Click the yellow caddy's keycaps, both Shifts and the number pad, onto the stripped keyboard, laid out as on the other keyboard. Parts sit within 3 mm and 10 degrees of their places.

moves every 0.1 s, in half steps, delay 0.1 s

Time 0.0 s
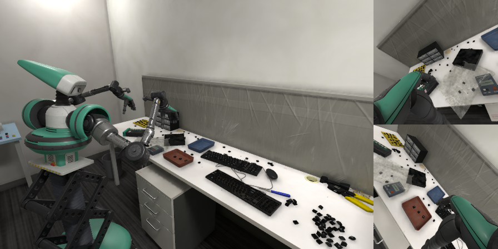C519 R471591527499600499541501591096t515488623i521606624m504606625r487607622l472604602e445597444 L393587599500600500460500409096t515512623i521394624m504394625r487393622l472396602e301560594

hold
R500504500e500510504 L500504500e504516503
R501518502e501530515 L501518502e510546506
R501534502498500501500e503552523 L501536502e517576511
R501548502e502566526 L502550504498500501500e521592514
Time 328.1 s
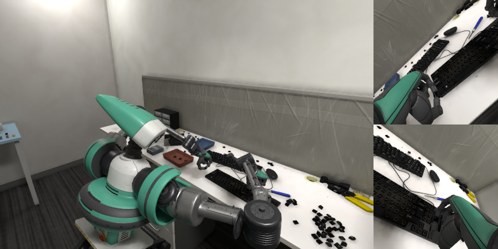C519 R584649446500600500581500559004t518533607i519559608m507545564r489542558l478542552e554601346 L529649493500600500419500441004t518467606i519441608m507456564r490458558l478459552e434572509

B490438506
B491439506
B491440506
B491441506
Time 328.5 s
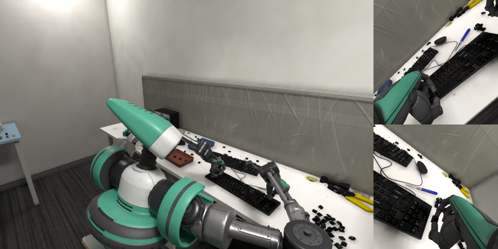C519 R601649429500600500580500560004t518533607i519559608m507545564r489542558l478542552e573601328 L545649474500600500420500440004t518467606i519441608m507456564r490458558l478459552e450572489

B491443505
B492446505
B492448505
B493451505
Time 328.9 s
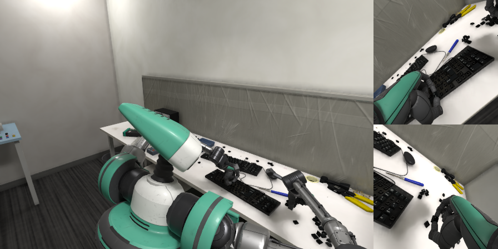C519 R615649415500600500579500561004t518533607i519559608m507545564r489542558l478542552e590601312 L558649460500600500421500439004t518467606i519441608m507456564r490458558l478459552e465572471

B493453504
B494457504
B494460504
B494463503
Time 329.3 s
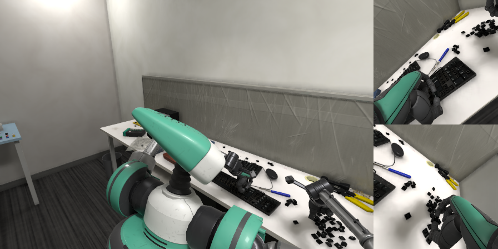C519 R631649400500600500578500563004t518533607i519559608m507545564r489542558l478542552e605601299 L573649444500600500422500437004t518467606i519441608m507456564r490458558l478459552e477572456

B494466503
B495470503
B496474503
B497478502
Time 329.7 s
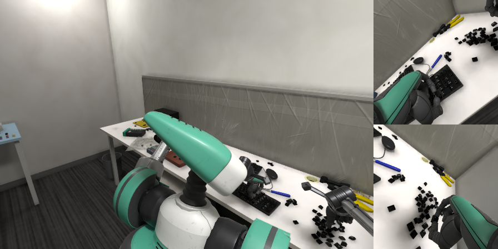C519 R640649391500600500577500563004t518533607i519559608m507545564r489542558l478542552e615601289 L582649435500600500423500437004t518467606i519441608m507456564r490458558l478459552e486572446

B498482501
B498486501
B498490501
B499494501
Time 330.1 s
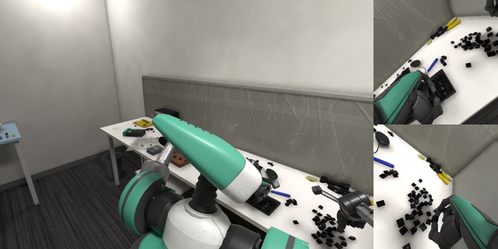C519 R645649387500600500577500564004t518533607i519559608m507545564r489542558l478542552e621601284 L587649430500600500423500436004t518467606i519441608m507456564r490458558l478459552e491572440

hold
hold
hold
hold
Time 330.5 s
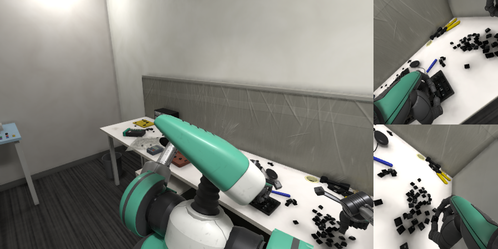C519 R647649386500600500577500564004t518533607i519559608m507545564r489542558l478542552e623601283 L588649429500600500423500436004t518467606i519441608m507456564r490458558l478459552e492572439

hold
L505504513500498500500
L511514530
L517538547500496500500
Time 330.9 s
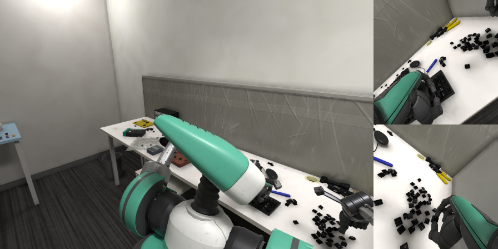C519 R646649385500600500577500564004t518533607i519559608m507545564r489542558l478542552e623601283 L588649430500600500423500436004t518467606i519441608m507456564r490458558l478459552e492573439

L520558553498496501500
L516558539497496504500e521532505
L508542520497498504500
L504522507
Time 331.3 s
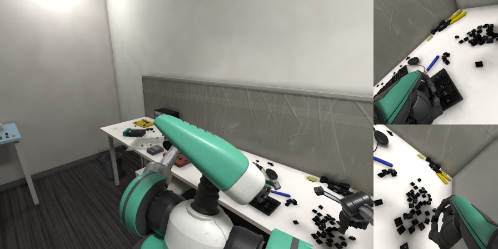C519 R647649386500600500577500564004t518533607i519559608m507545564r489542558l478542552e623601284 L592658438499600499425498434004t518467606i519441608m507456564r490458558l478459552e496580441

hold
hold
hold
L497506499
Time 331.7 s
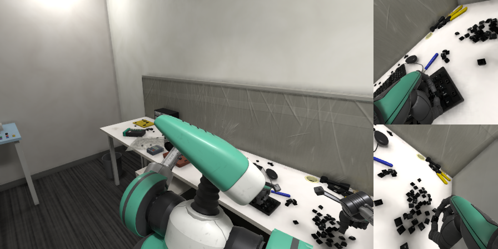C519 R646649386500600500577500564004t518533607i519559608m507545564r489542558l478542552e623601283 L593663440498600498425497434004t518467606i519441608m507456564r490458558l478459552e497581441

L496514500501498502500
L496518500
L497516499
hold
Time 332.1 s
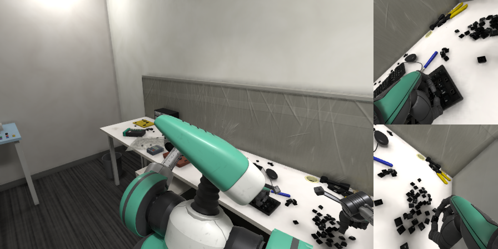C519 R646649386500600500577500564004t518533607i519559608m507545564r489542558l478542552e623601284 L592665440497600498426496433004t518467606i519441608m507456564r490458558l478459552e498582441

hold
hold
L502496499
L502490499
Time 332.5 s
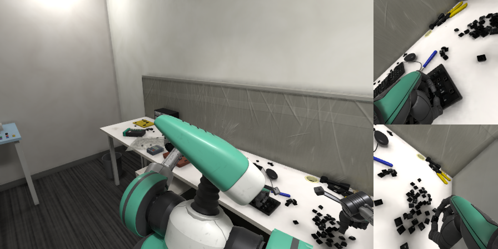C519 R646649386500600500577500564004t518533607i519559608m507545564r489542558l478542552e623601284 L592666440497600498426496433003t518467606i519441608m507456564r490458558l478459552e498583441

hold
L501500502
L501506502
L500508500
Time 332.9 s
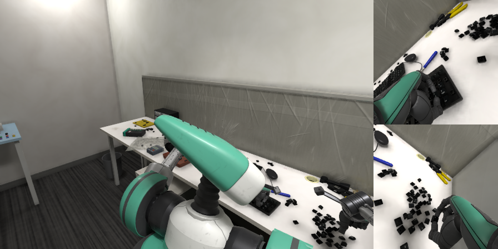C519 R646649386500600500577500564004t518533607i519559608m507545564r489542558l478542552e623601284 L592665440497600498426496433004t518467606i519441608m507456564r490458558l478459552e498583441

hold
hold
hold
Lt500499499i500502499
Lt500500501i500501500
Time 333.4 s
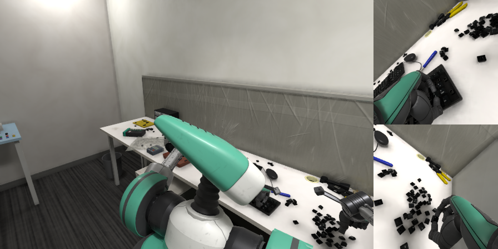C519 R646649386500600500577500564004t518533607i519559608m507545564r489542558l478542552e623601284 L592666440497600498426496433003t518467606i519441608m507456564r490458558l478459552e498583441

Lt500501500i500499500
Lt500502500i500498500
Lt500503501
Lt500504501i500497499
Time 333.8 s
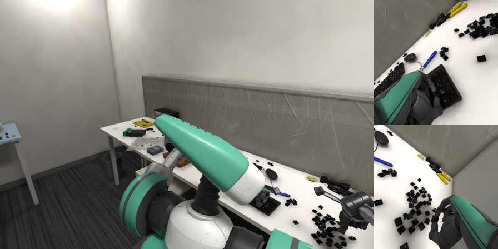C519 R646649386500600500577500564004t518533607i519559608m507545564r489542558l478542552e623601284 L592666440497600498426496433005t518467606i518439608m507456564r490458558l478459552e498583441

Lt500504501
Lt500504501i500498500
hold
hold
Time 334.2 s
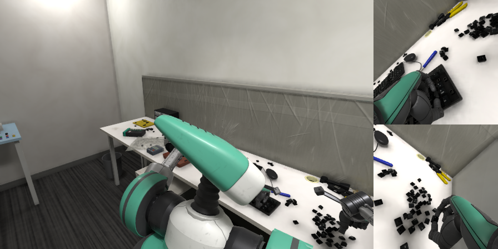C519 R646649386500600500577500564004t518533607i519559608m507545564r489542558l478542552e623601284 L592666440497600498426496433010t518471606i518436607m507456564r490458558l478459552e498583441

L500488500t500502500
L501476502e497482495
L510478506508500489500m500500501e498482496
L518490509519500479500t500498500m500501505r500500503l500500502
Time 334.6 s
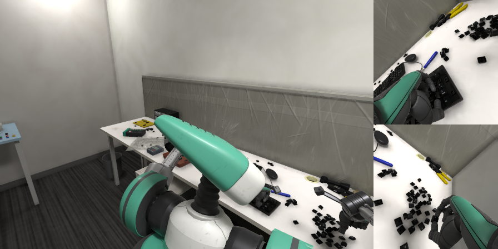C519 R647649386500600500577500564004t518533607i519559608m507545564r489542558l478542552e623601283 L592664440497600498426496433012t518473606i518436608m507456564r490458558l478459552e498582441

L514504506517500480500m500500506r500500504l500501503
L511506503511500486500i499499500m500500506r500501503
L506508499m500500505r500500502
L504506495r500500502l500500502
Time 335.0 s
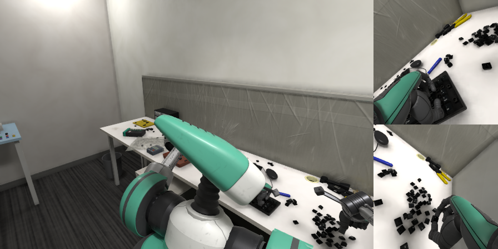C519 R647649386500600500577500564004t518533607i519559608m507545564r489542558l478542552e623601284 L596663442509599508427513433010t518471606i518436608m507456570r490458561l478460555e498581440

L504506495t500500501r500500502
L504508495500500500500r500500502
L504506495r500500502l500500502
L502502495e502512504
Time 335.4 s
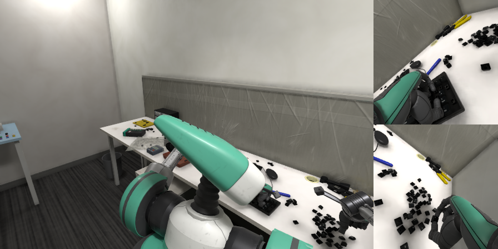C519 R646649386500600500577500564004t518533607i519559608m507545564r489542558l478542552e623601284 L597664441510599509427513433010t518470606i517435608m507457573r490458563l478460557e499582440

L502502495r500501501e499518507
Lt500501501r500501501l501500501e496520509
L502498499
L500492500r500501501l501501501
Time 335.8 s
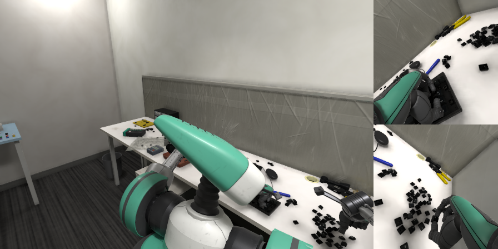C519 R646649385500600500577500564004t518533607i519559608m507545564r489542558l478542552e623601283 L597665440510599509427514433009t517470606i517435608m507457573r490459565l478460558e499585441

L490490498
L479488499
L470490499
L468494499m500500501
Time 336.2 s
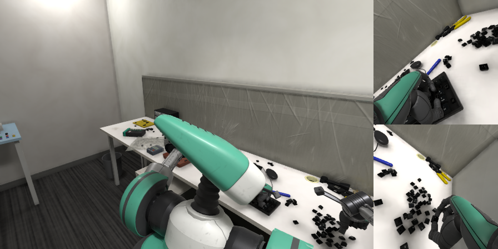C519 R647649386500600500577500564004t518533607i519559608m507545564r489542558l478542552e623601284 L596663440510599509427514433010t518471607i517435608m507457573r490460566l479461559e497584442

L479498499
Lt500500499
hold
hold
L506500504498500501500t500503500i500497500
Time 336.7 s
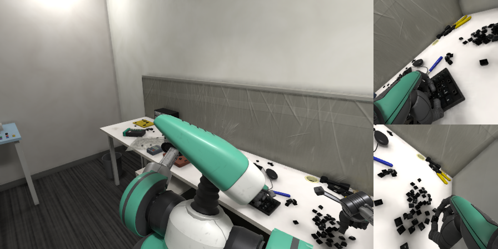C519 R647649386500600500577500564004t518533607i519559608m507545564r489542558l478542552e623601283 L591662440510599509427514433010t518471606i517435608m507457574r490460566l479461559e493584444

L513500509t499509500i499492500
L520502512497500504500t499511502i499490500e517502494
L520502512t499509501e518496491
L521500514497500504500t499504500e516498492
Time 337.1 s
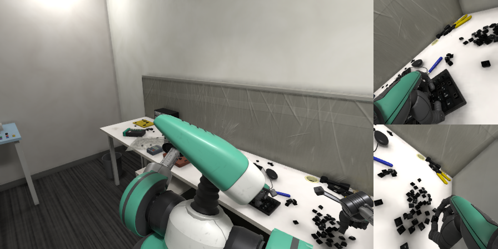C519 R646649386500600500577500564004t518533607i519559608m507545564r489542558l478542552e623601283 L594663442509599508427512433021t517478607i517428608m507457574r490460566l479461559e495584443

L520500512e517504494
L513504509499500503500e513512498
L505512504e507512501
L502516504e503508501
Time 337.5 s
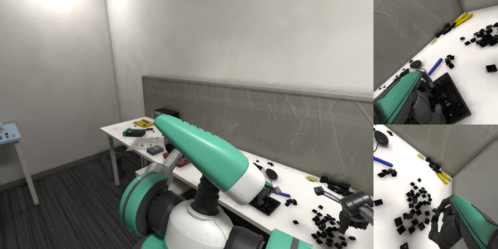C519 R646649386500600500577500564004t518533607i519559608m507545564r489542558l478542552e623601284 L597664444506600506426509433026t516482607i516425608m507457574r490460566l479461559e498585442

L500524500
L499532498
L498542501
L498544501
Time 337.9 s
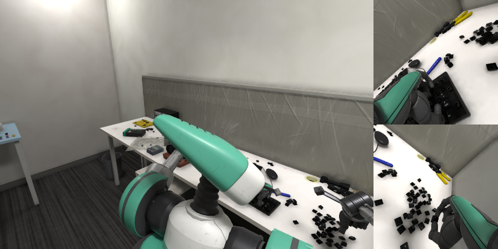C519 R646649385500600500577500564004t518533607i519559608m507545564r489542558l478542552e623600284 L598665444507600506426509433026t515481606i516424608m507457574r490460566l479461559e499587442

Lt503502501
Lt503503501
L498542505500500500500t504504502
hold
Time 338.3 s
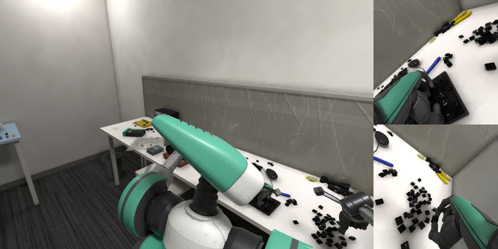C519 R646649385500600500577500564004t518533607i519559608m507545564r489542558l478542552e623601284 L598666444506600506426508433024t514480605i516424607m507457574r490460566l479461559e500587442

Lt505505502
L500540504t504500501i500502500
L499528503t503494501i500508500
R503502505 L499510503i500502500
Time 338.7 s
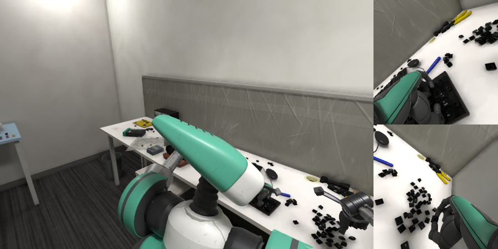C519 R646649385500600500577500564004t518533607i519559608m507545564r489542558l478542552e623601284 L598666444506600505426508433025t515480606i517425607m507457574r490460566l479461559e500587442

R492502515 L496480506t502492499i501508498m500500498r500500498l500500499e488480499
R477502530 L488450511503498496500t502485496i502513494m500500497r500500497l500500497
R452500551 L451444523500490500500t503480493i504520491m500500497l501500497
R429504572 L415458537497482504500t502483493i503516493m500500497r500500497e428470517
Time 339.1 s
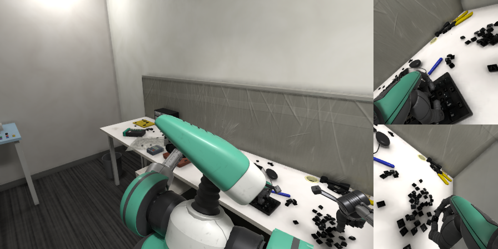C519 R644650388500600500577500564004t518533607i519559608m507545564r489542558l478542552e624599286 L597661445506600505426508433011t517471605i518435605m507457573r490460564l479461558e497584442

R414510591500502500500 L394472547496478505500t500510504i499494506m499500503r500500503l500500503e411474519
R409514598 L387478551494476505500t499513505i498491507e403480516
R407518599 L385480552492476506500t499511505i497490506m500500502r500500502l500500502e402484510
R407522599e489470632 L382482551494476505500t500503502i499496502m500500501r500500501l500500501e399490504
